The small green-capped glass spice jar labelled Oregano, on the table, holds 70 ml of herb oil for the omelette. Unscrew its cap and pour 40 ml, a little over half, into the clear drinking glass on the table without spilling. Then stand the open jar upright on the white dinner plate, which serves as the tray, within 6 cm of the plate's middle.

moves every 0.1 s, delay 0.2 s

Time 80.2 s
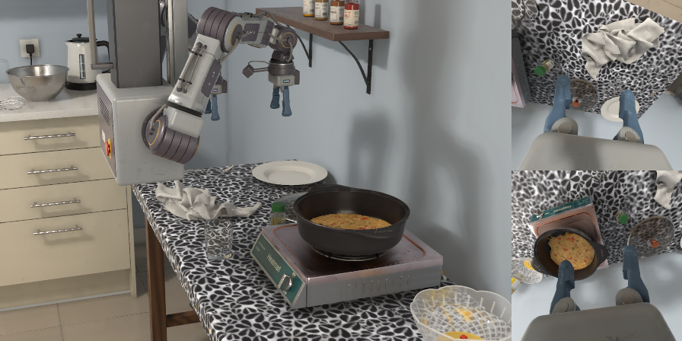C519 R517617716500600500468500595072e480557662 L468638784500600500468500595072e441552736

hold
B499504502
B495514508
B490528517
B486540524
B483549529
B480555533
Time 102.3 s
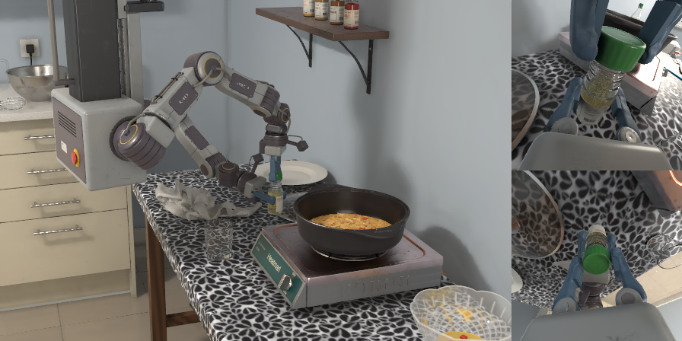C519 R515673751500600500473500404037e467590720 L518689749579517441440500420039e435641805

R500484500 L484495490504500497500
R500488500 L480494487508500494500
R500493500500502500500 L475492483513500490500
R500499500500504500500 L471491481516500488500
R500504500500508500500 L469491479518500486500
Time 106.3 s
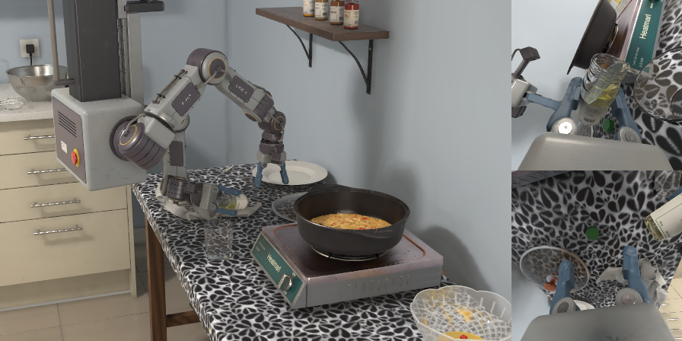C519 R511676746500600501406501466071e470587714 L488684725589504454485597480039e438645795

R480463469499524501500 L499499499507500494500
R480473469499522501500 L499499500507500495500e497508503
R482482471499520501500 L499499499506500496500
R485490476500516501500 L500499499504500497500
R489495482500512501500 L500499499503500498500
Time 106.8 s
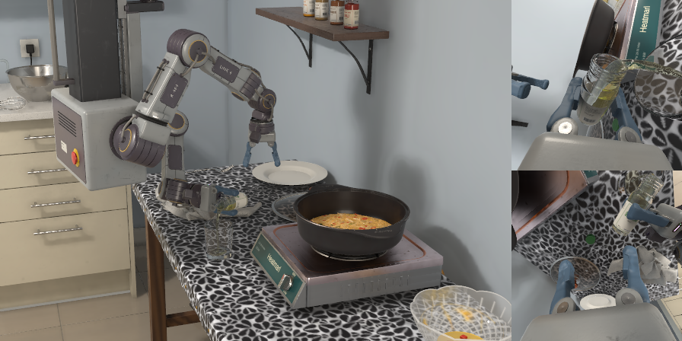C519 R504659734500600501400500497071e459573701 L487683725589502454494599491039e437648795

R493498489
L500500500501500499500
hold
hold
hold
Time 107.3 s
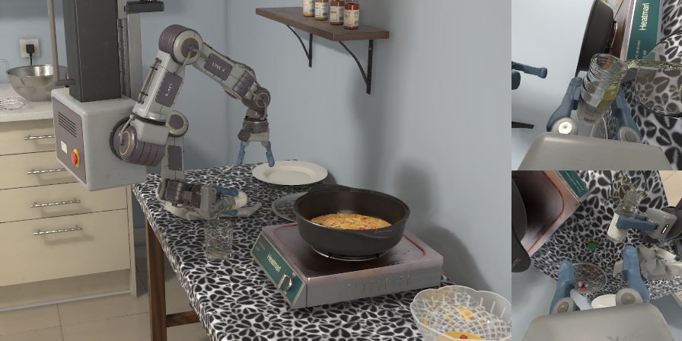C519 R500657728500600501401500510071e455570695 L487683725589501455496600495039e437649795

hold
hold
hold
L500500500498500502500
L501500501495500504500
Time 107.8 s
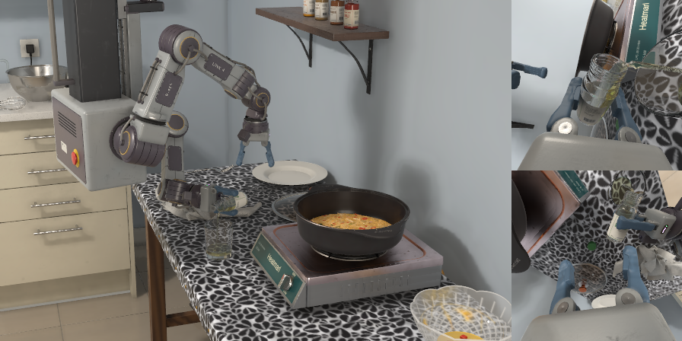C519 R500657728500600501401499510071e455570695 L487683725589501454496600495039e437649795

L501500502489500508500
L502499502485500512500
L502498502482500514500
L502497502481500515500
L501496502480500516500
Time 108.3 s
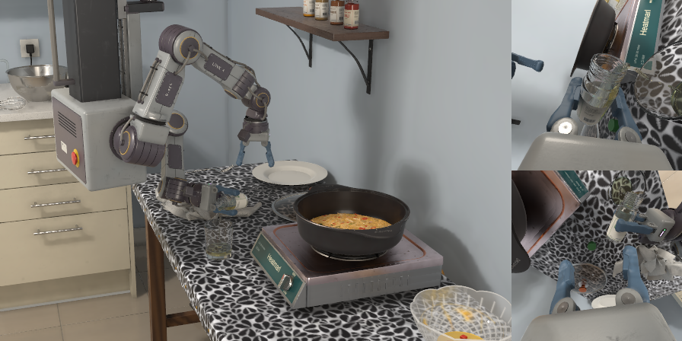C519 R500657728500600501401499510071e455570695 L487683725589504454487598482039e436649797

L501495502479500516500
L500494501479500516500
L500494500479500516500
L499493498479500516500
L498493498479500516500
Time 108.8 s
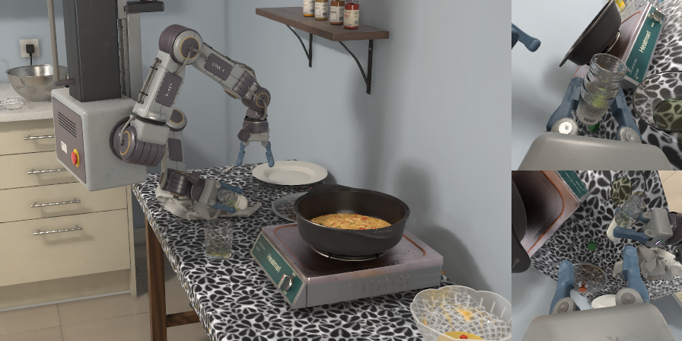C519 R500657728500600501401499510071e455570695 L488682726587510452467583456039e435648802

L497493497480500516500
L497492497480500516500
L497492496480500516500
L496491495479500516500
L496491494479500515500
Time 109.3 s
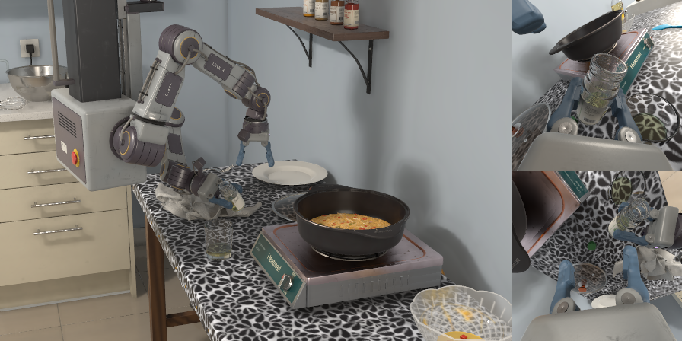C519 R500657728500600501401499510071e455570695 L487679724585514449451558435039e432648807

L495491494479501515500
L495491494479501515500
L495492494480500516500
L495492493480500515500
L495493494482500514500
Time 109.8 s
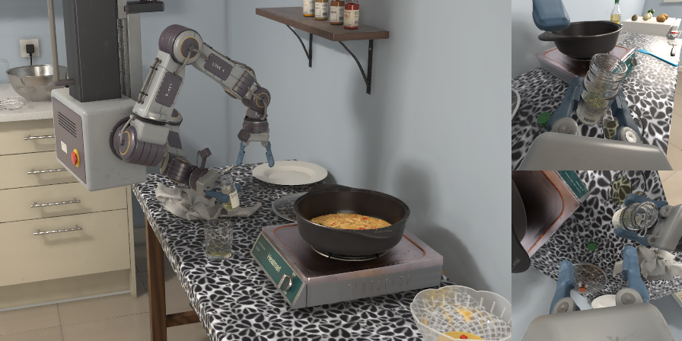C519 R500657728500600501401499510071e455570695 L485675722581517444442525423039e430649811

L497495496488500509500
L498497498494500505500
hold
hold
hold
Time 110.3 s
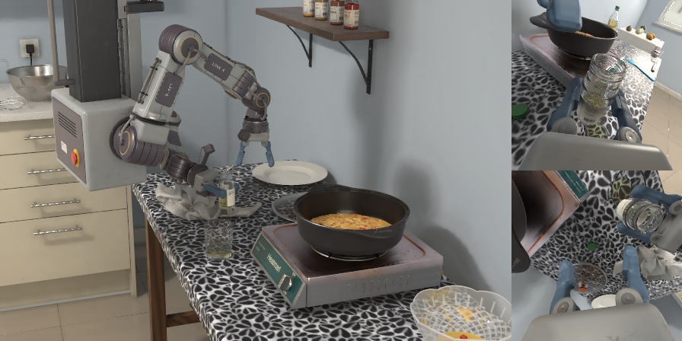C519 R500657728500600501401499510071e455570695 L484673720579517441440501420039e429650812

hold
B503501500
B510505501
B521510503
B532515504
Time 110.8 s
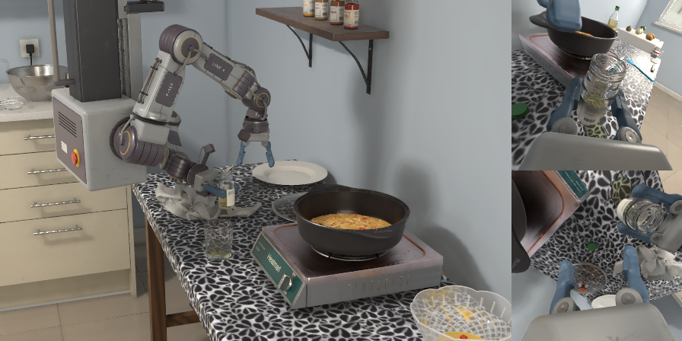C519 R500658729500600501401499510071e456570695 L484673720579517441440500420039e429650812

B541520505
B548523506
B554526506
B558528507
B559528507
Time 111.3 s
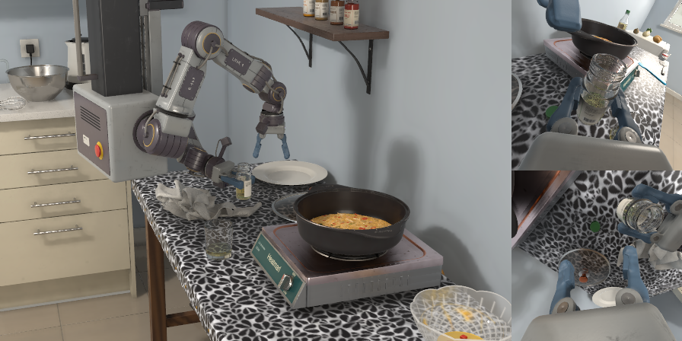C519 R513658750500600501400499509071e467570712 L497673741580517442441500419039e439650829

B558527507
B554526506
B549524506
B542520505
B533516504
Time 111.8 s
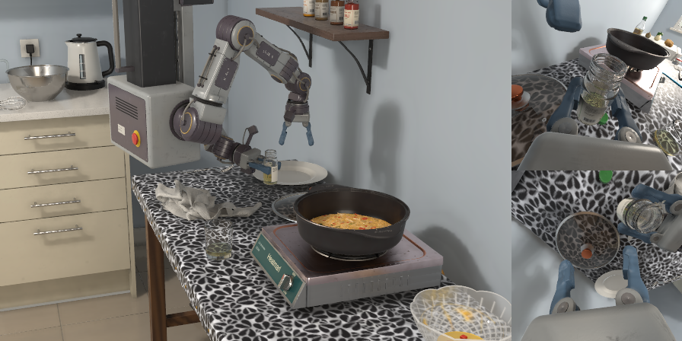C519 R532657781500600501400500506071e487570743 L516673772581517444443501418039e456650859

B523511503
L499500498 B512506502
hold
hold
hold
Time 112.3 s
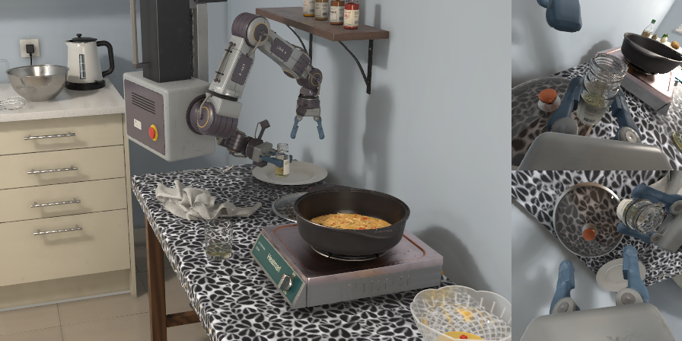C519 R540657796500600501400500505071e497570759 L524673787582517445444501417039e464650875

hold
hold
L501500506
L502500514500499500500
L504500525
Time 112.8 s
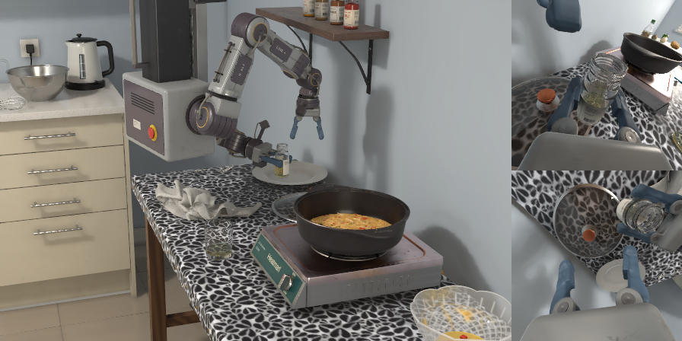C519 R540657795500600501400500505071e497570759 L524673786582517445444501417039e464650874

L505500535500498500500
L507500546
L509501555500498500500
L510501562500497500500
L511501567500497500500
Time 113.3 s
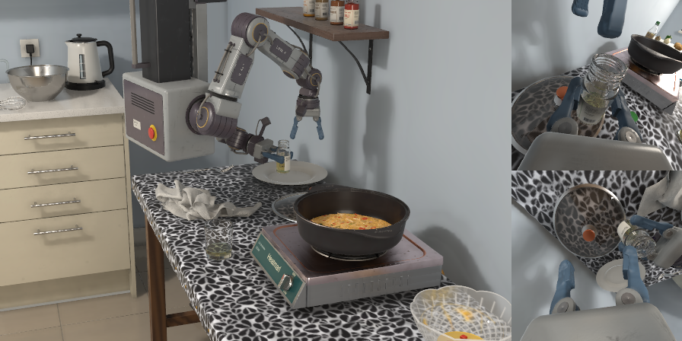C519 R540657795500600501400499505071e497570759 L525673798583517447446500416039e459647881

L511502568500496500500
L511504569500496500500
L511505569500496500500
L511506569500496500500
L510508569500496500500
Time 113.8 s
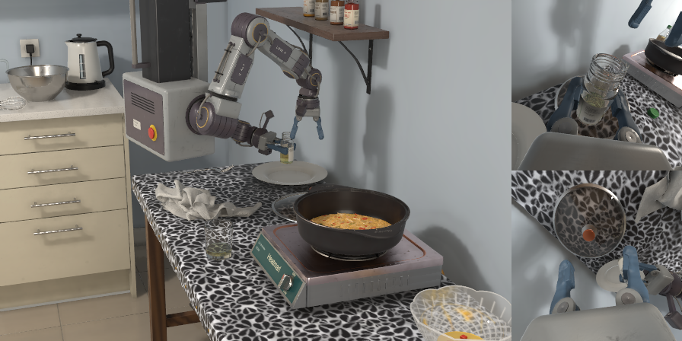C519 R540657795500600501400499505071e497570759 L529674825585517451450500414039e447641893

L510510569500496500500
L510513568500496500500
L510517566500495500500
L510523562500495500500
L509528556500495500500
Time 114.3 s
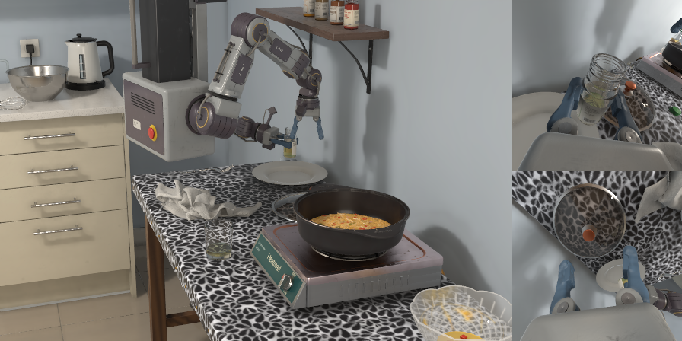C519 R540657795500600501400499505071e497570759 L533678853588517455454500411039e437639899

L507531545500496500500
L505532532
L502528519
L501522509
L500514504
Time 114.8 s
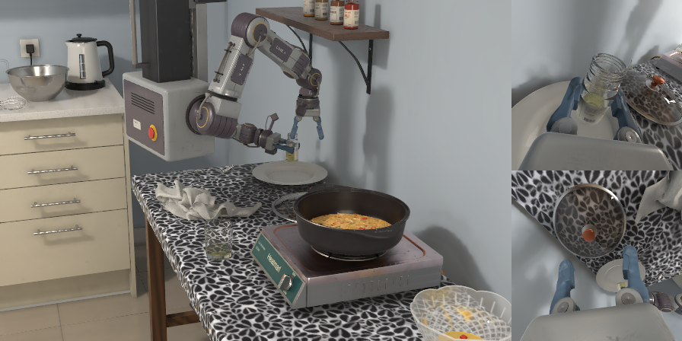C519 R540657795500600501400500505071e497570759 L536690873590517459459500409039e436645898

hold
hold
hold
hold
L501503500
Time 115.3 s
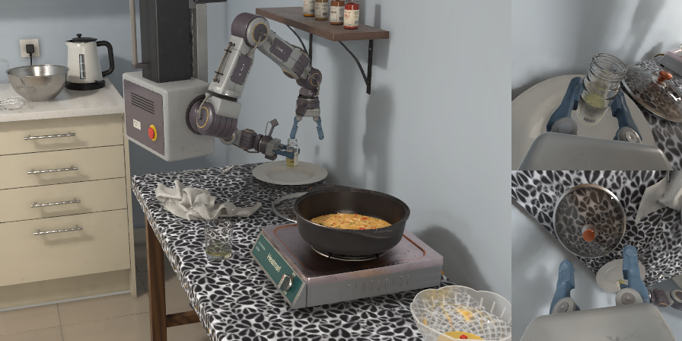C519 R540657795500600501400500505071e497570759 L536694874590517460459500409039e438649896

L501507500
L500513500500499500500
L500519500
L500521500
L500521500
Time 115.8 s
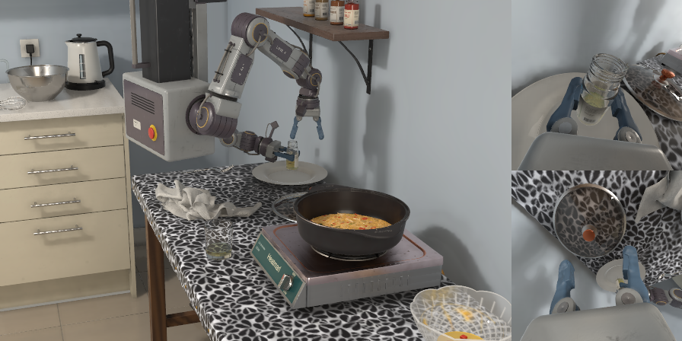C519 R540657795500600501400500505071e497570759 L536697874590517460459500409039e438651895

L500516500
L500512500
L500507500
L500504500
hold
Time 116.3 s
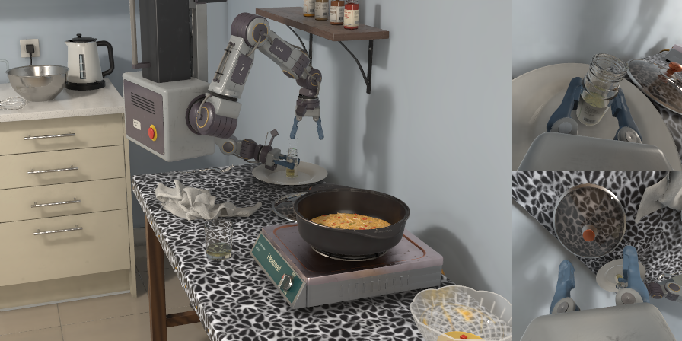C519 R540657795500600501400500505071e497570759 L536704874590517461460500408039e440656892

hold
hold
L500501500500500500519
hold
hold
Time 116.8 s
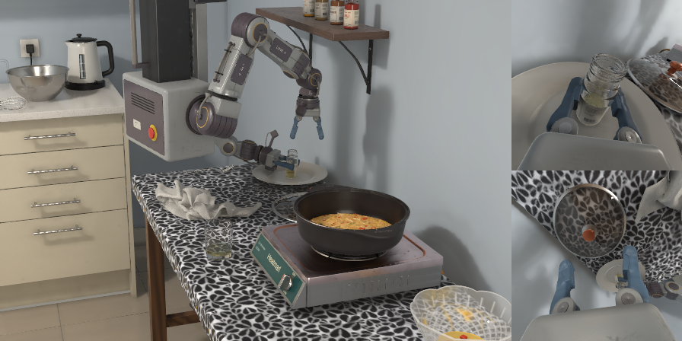C519 R540657795500600501400500505071e497570759 L536704874590517461460500408039e440657892

L500500500
hold
hold
L497498501500500500514
L493495503
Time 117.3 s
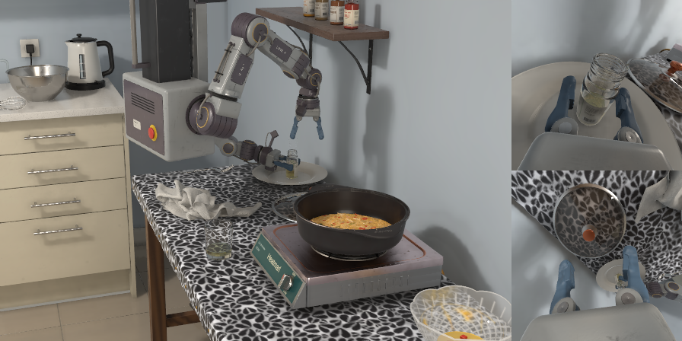C519 R540657795500600501400499505071e497570759 L536705874590517461460500408058e440657892

L485489507
L476482512
L467473516
L460465519
L458461519
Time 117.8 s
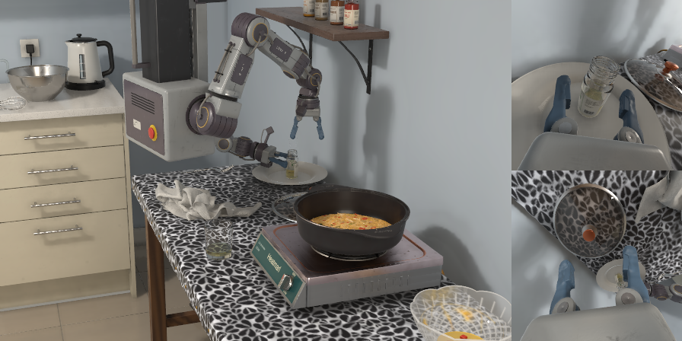C519 R540657795500600501400499505071e497570759 L531701876590517461460500408072e436653895

L460462518
L466467514500501500500e458477510
L475474511
L483483507
L491490504
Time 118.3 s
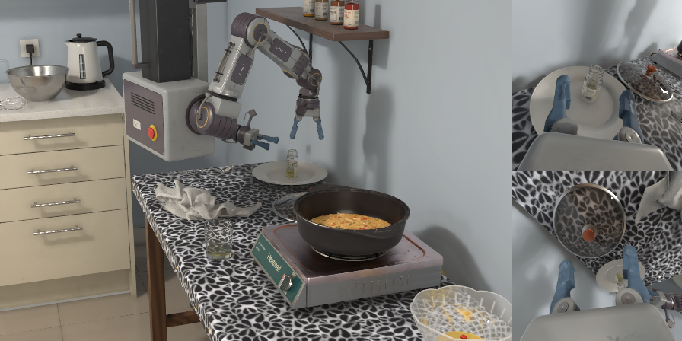C519 R540657795499600501400499505071e497570759 L516687883590518461461500408072e419641903

hold
hold
hold
hold
hold
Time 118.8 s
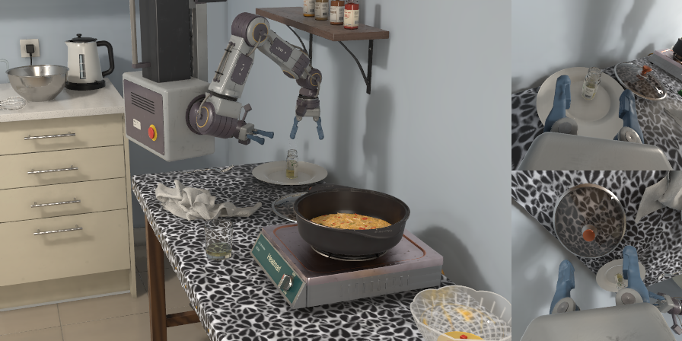C519 R540657795500600501400499505071e497570759 L512683885590518461460500408072e413638903

hold
hold
hold
hold
hold
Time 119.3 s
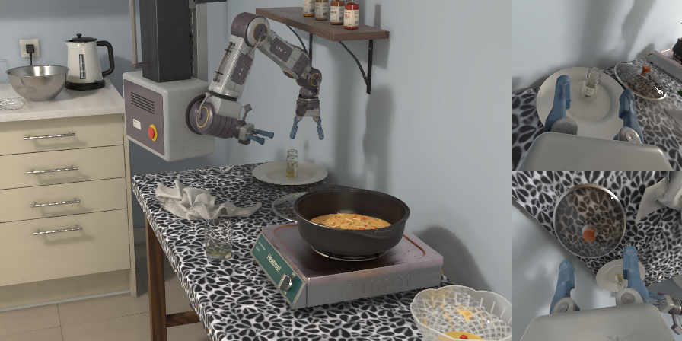C519 R540657795500600501400500505071e497570759 L512683885590518461460500408072e413638903

hold
hold
hold
hold
hold
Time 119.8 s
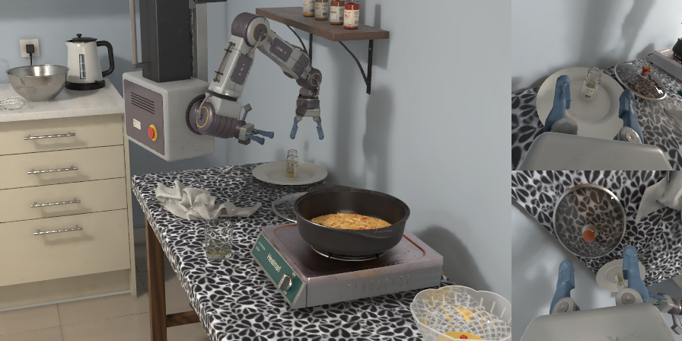C519 R540657795500600501400499505071e497570759 L512683885590518461460500408072e413638903

hold
hold
hold
hold
hold
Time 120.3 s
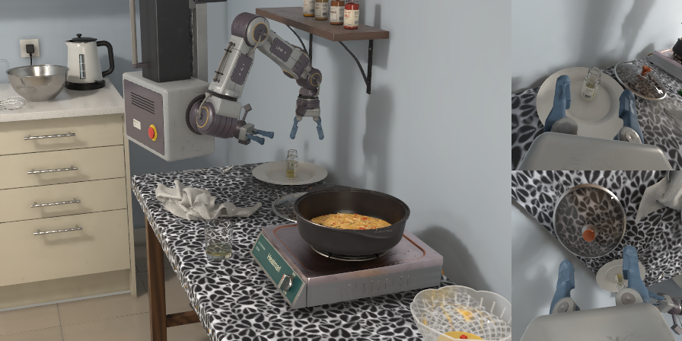C519 R540657795500600501400499505071e497570759 L512683885590518461460500408072e413638903

done
